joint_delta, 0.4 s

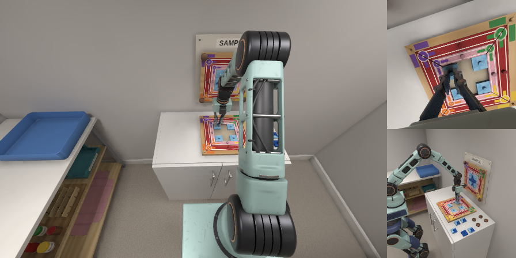R joints 4 48 1 91 -1 42 -3, 576 -30 853, -1 1 -100, 0 -100 -1, 11. Torso joints 378. Base. Camera -3 133 1509, 63 -1 -77, -2 -100 0

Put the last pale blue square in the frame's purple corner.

R498512500496500492501489
